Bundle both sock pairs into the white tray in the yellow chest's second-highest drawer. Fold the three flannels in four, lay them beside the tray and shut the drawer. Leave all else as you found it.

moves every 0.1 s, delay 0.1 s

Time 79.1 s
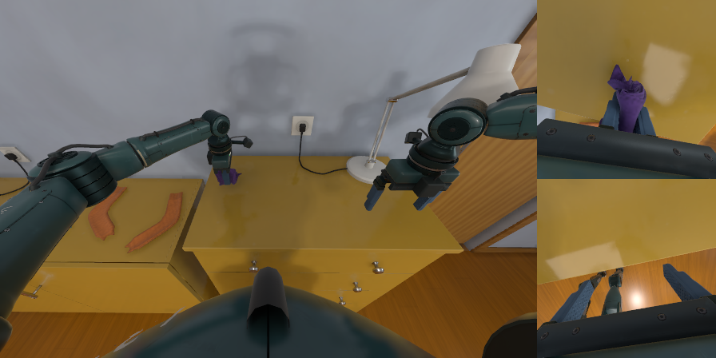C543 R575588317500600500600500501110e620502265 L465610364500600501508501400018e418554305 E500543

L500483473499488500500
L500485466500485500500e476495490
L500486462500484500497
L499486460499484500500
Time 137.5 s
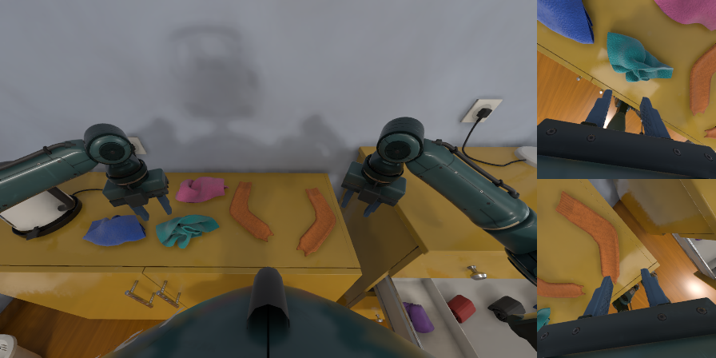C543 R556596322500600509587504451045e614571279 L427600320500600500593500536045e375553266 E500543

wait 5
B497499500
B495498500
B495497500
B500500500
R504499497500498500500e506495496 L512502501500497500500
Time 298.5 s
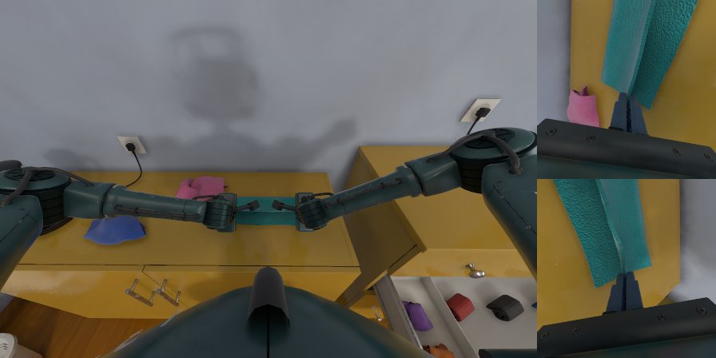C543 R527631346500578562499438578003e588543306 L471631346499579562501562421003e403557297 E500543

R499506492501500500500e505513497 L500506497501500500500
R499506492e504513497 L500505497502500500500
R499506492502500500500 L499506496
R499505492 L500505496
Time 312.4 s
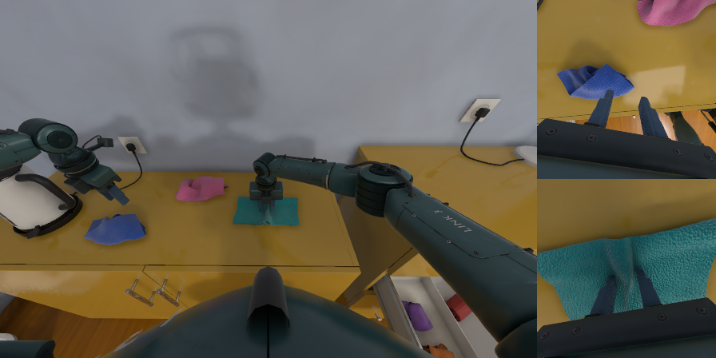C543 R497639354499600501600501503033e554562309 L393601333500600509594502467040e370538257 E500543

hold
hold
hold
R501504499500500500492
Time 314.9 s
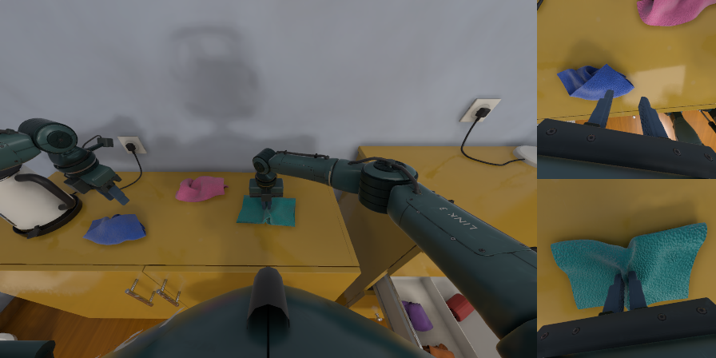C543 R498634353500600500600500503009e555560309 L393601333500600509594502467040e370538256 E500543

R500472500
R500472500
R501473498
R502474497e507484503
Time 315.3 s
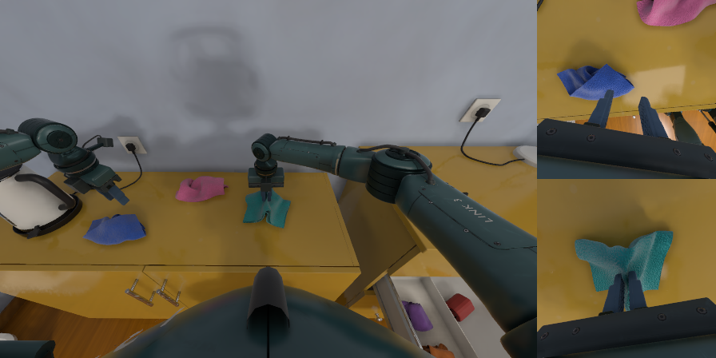C543 R498622353500600500600500503009e558555311 L393601333500600509594502467040e370538256 E500543

R504476494
R505477492
R506477490
R507478489
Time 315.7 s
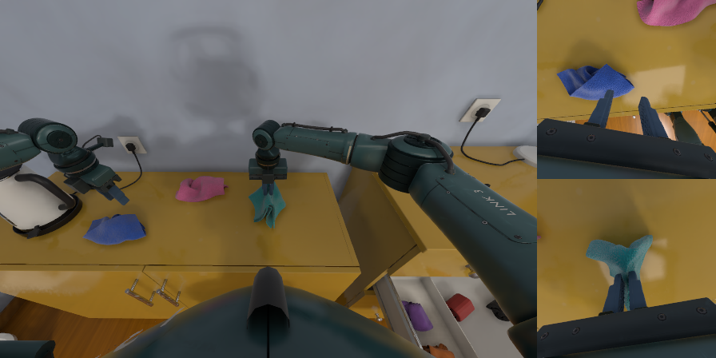C543 R500612351500600500600500503009e563549312 L393601333500600509594502467040e370538256 E500543

R508478488
R507480489
R505488493
hold
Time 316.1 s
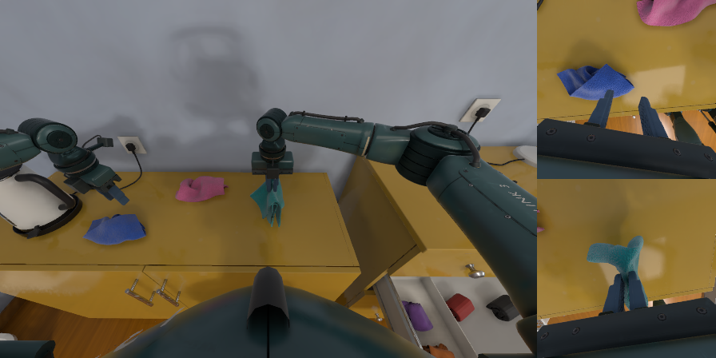C543 R503603346500600500600500503009e569545311 L393600333500600509594502467040e370538256 E500543

R500500500
R499500500
hold
hold
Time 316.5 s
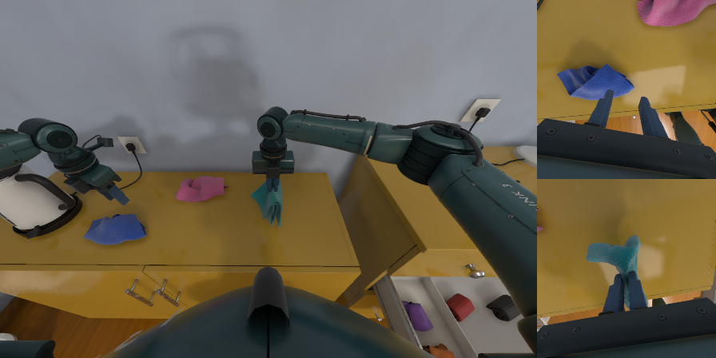C543 R503603346500600500600500503009e569544311 L393601333500600509594502467040e370538256 E500543

hold
hold
hold
hold
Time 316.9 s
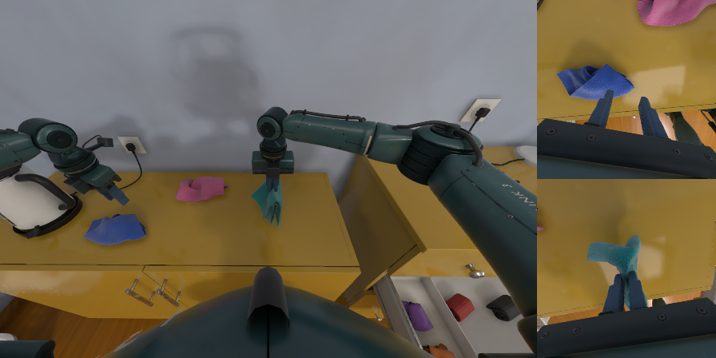C543 R503603346500600500600500503009e569544311 L393601333500600509594502467040e370538256 E500543

hold
hold
hold
hold
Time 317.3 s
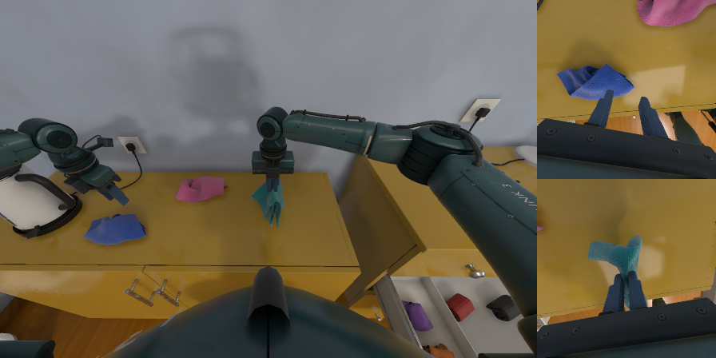C543 R503603346500600500600500503009e569544311 L393601333500600509594502467040e370538256 E500543

hold
hold
hold
hold
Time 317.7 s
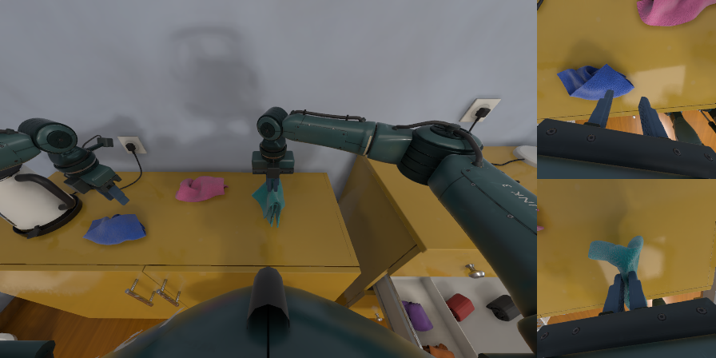C543 R503603346500600500600500503009e569544311 L393601333500600509594502467040e370538256 E500543

hold
hold
hold
R502500499
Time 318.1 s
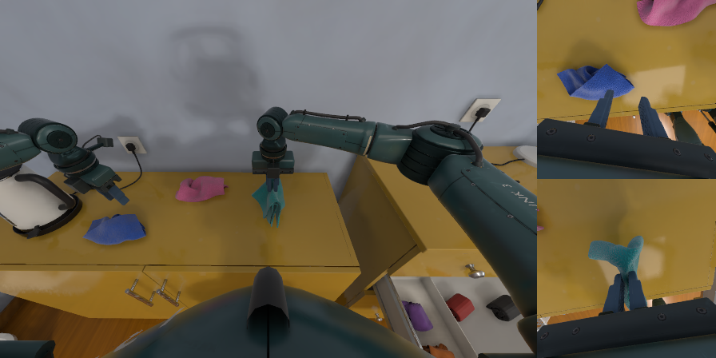C543 R503603346500600500600500503009e569544311 L393601333500600509594502467040e370538256 E500543

R514500491501500499500
R527500482501500498500e530494494
R533500477501501497500
R533500476501501497500
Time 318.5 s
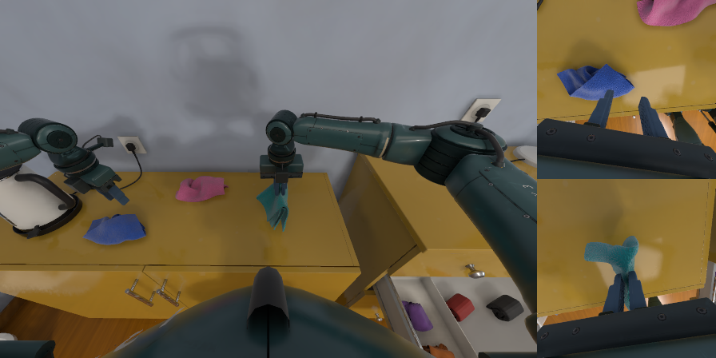C543 R512603340503600502600497502009e580542309 L393600333500600509594502467040e370538256 E500543

R533500476501500497500
R534500476501500497500
R534500477501500496500
R533500477501500496500
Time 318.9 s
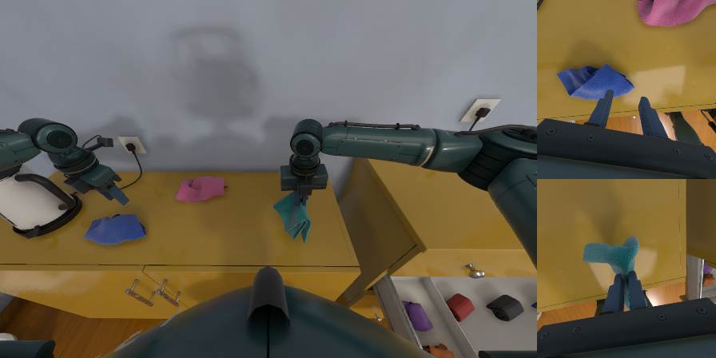C543 R525603331506600504600494502009e591542305 L393601333500600509594502467040e370538256 E500543

R533500477501500497500
R533500477502501497500e529495481
R533500477502501497500
R533500477501500496500
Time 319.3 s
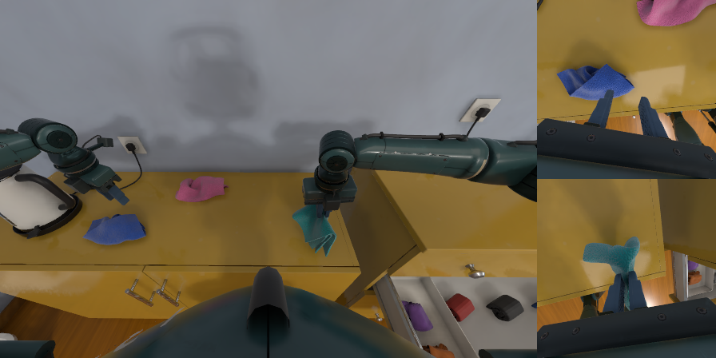C543 R541603320511599507599489501009e607540296 L393601333500600509594502467040e370538256 E500543

R534501476501500496500
R531501478501501497500
R520500486
R507500495500500499500
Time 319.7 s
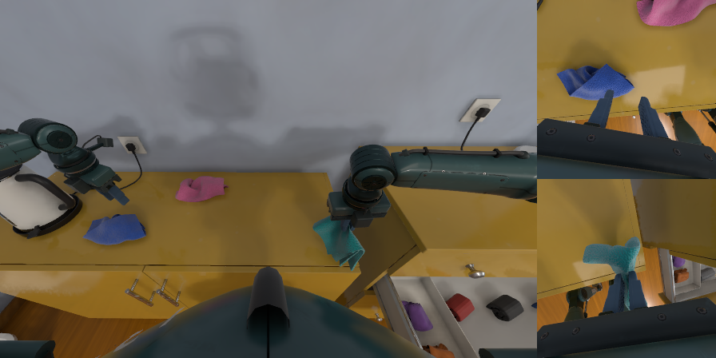C543 R552603312514599509599486500009e615540288 L393601333500600509594502467040e370538256 E500543

hold
R499500500500500499500
R500500500
hold
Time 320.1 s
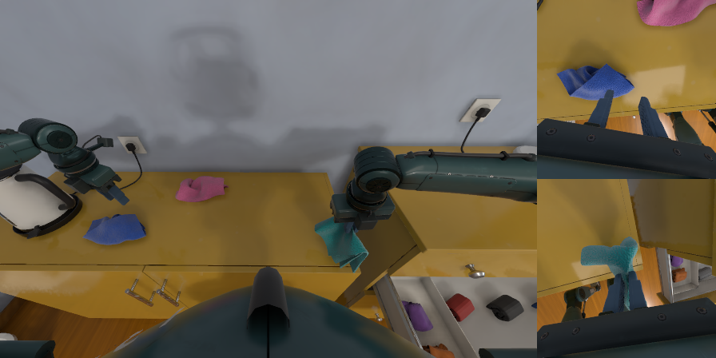C543 R553603311515598509599485500009e617540286 L393601333500600509594502467040e370538256 E500543

hold
hold
hold
hold
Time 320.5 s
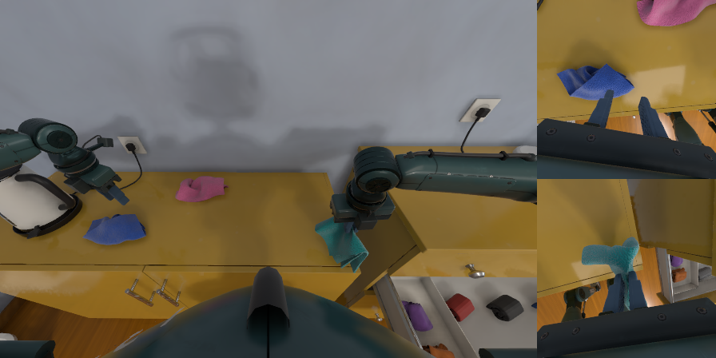C543 R553603311515598509599485500009e617541286 L393601333500600509594502467040e370538256 E500543

hold
hold
hold
hold
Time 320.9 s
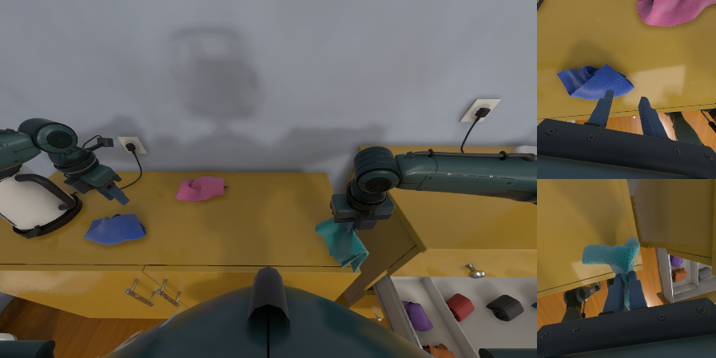C543 R553603311515598509599485500009e617541286 L393601333500600509594502467040e370538256 E500543

hold
hold
hold
hold
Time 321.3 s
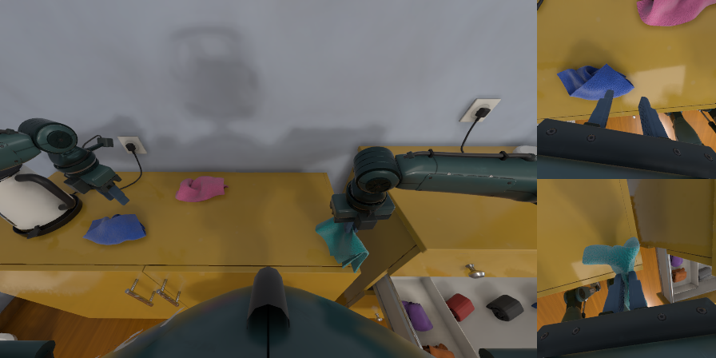C543 R553603311515598509599485500009e617541286 L393601333500600509594502467040e370538256 E500543

hold
hold
hold
hold
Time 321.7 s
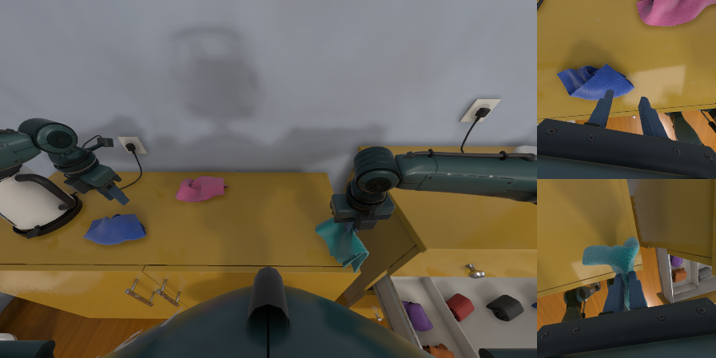C543 R553603311515598509599485500009e617541286 L393601333500600509594502467040e370538256 E500543

hold
hold
hold
hold
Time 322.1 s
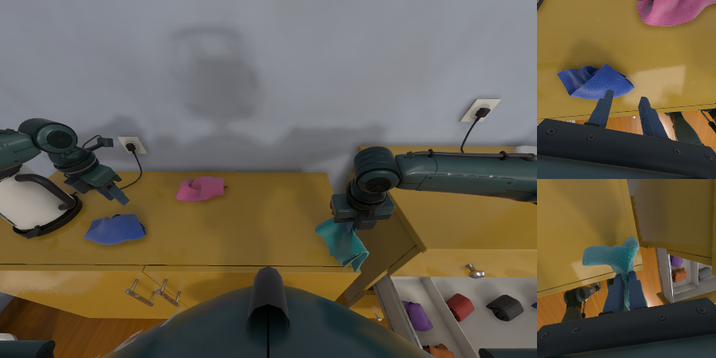C543 R553603311515598509599485500009e617541286 L393601333500600509594502467040e370538256 E500543

hold
hold
hold
R510503488499500502500
R520507476497500505500
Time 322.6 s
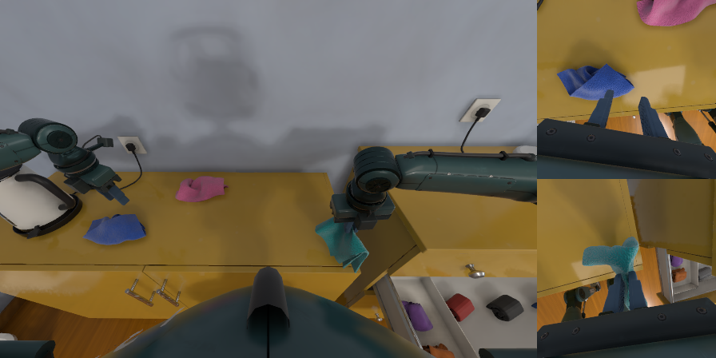C543 R553603311515598509599485500009e617541286 L393601333500600509594502467040e370538256 E500543

R525509470496500507500
R525509470496500507500
R524510472496500506500
R523511473496500506500
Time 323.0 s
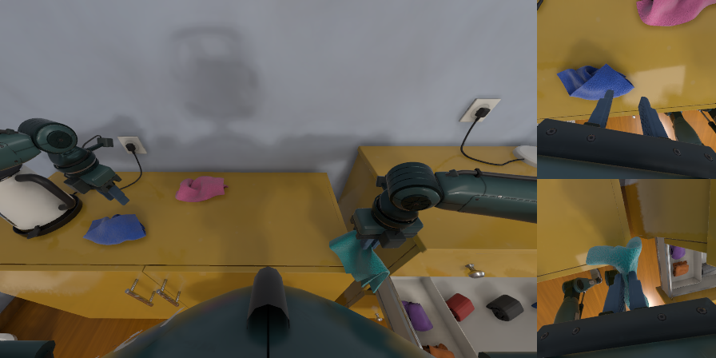C543 R562607300506600504600494501009e628542270 L393601333500600509594502467040e370538256 E500543

R524515475
R524517478
R524520480
R525521481
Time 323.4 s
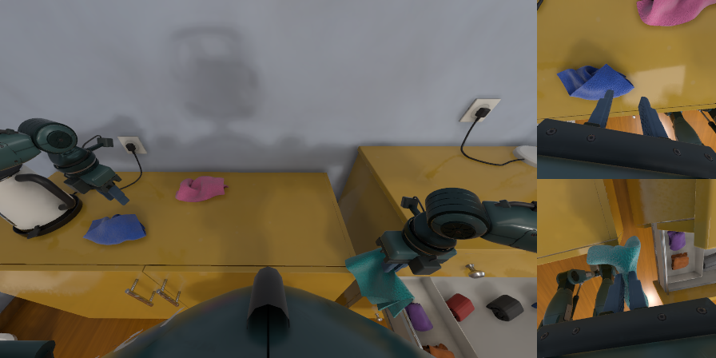C543 R572613290501600500600499501009e634543250 L393601333500600509594502467040e370538256 E500543

R526521481
R527520481
R529518481
R532517479499500500500e498493461
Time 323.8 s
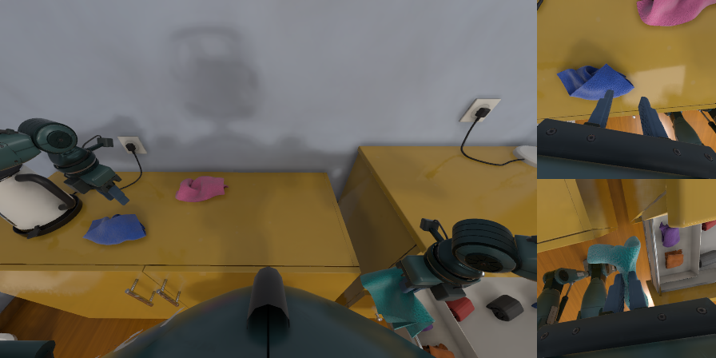C543 R583621282501600501600499501009e636541235 L393601333500600509594502467040e370538256 E500543

R533515479e496494461
R534514480
R536513481
R537513483500500499500
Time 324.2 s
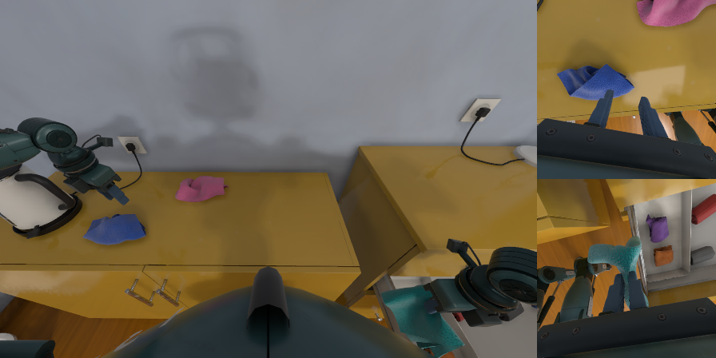C543 R597628274501600500600499501009e635538219 L393600333500600509594502467040e370538256 E500543

R539511489500500496500
R543510493500500492500
R546509497500500490500e499498496
R547508498500500489500e500500498 Le501503499
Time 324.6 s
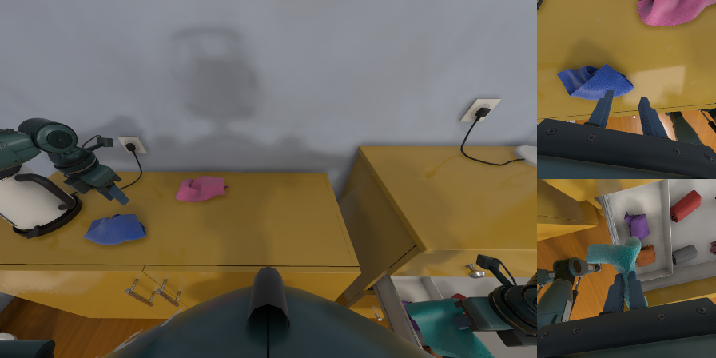C543 R614633269506600500600494501009e632534212 L393601333500600509594502467040e370538256 E500543

R547508499500500489500e500502500
R546508500500500489500
R546507501500500489500
R546507500500500489500
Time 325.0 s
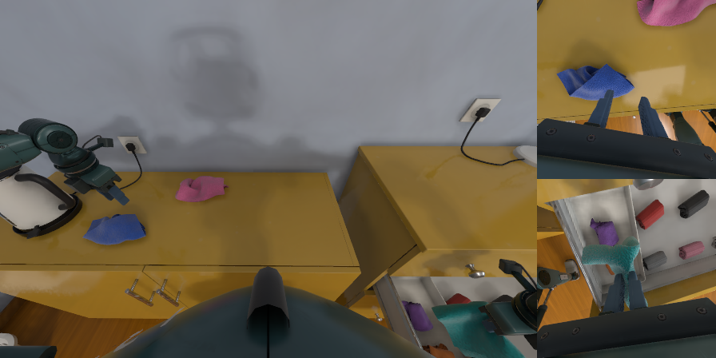C543 R634637268521598501598479501009e632534212 L393601333500600509594502467040e370540256 E500543

R547508499500500489500
R546509500500500489500
R546511500500500489500
R545513501500500489500e505509518
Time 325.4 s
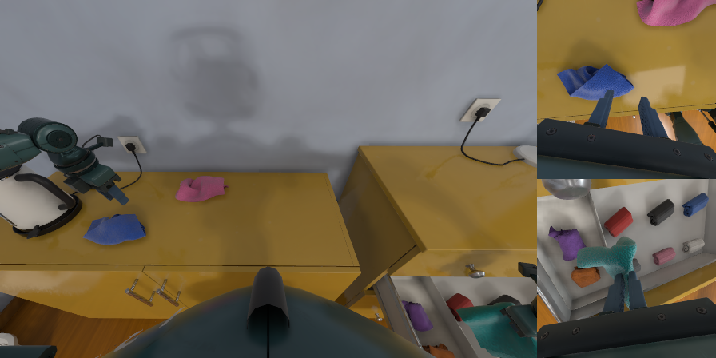C543 R654641269536593501593464501008e634535216 L393600333501600509594502467040e370540256 E500543

R545514501500500488500e505511520
R545515502500500488500
R544515502500500489500
R544515502500500489500
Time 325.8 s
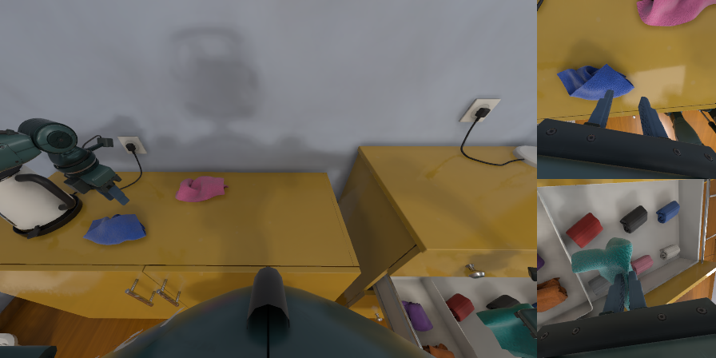C543 R673647269551586500586449501008e636539225 L393601333500600509594502467040e370540256 E500543

R544515501500500488500
R543515501500500488500
R543515501500500489500e495526533
R541515501500500490500
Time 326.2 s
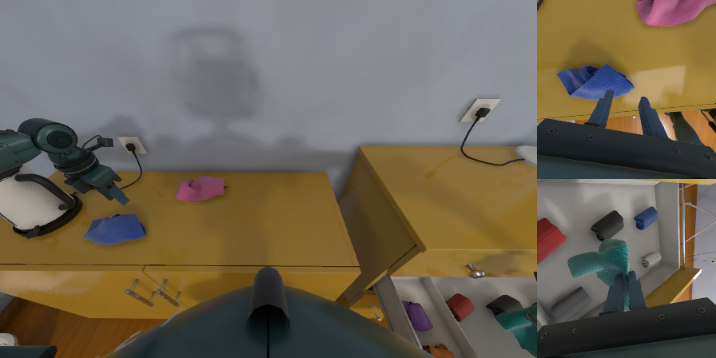C543 R692654270564577501577436501008e636546240 L393601333500600509594502467040e370540256 E500543

R526511499500501493500
hold
hold
hold
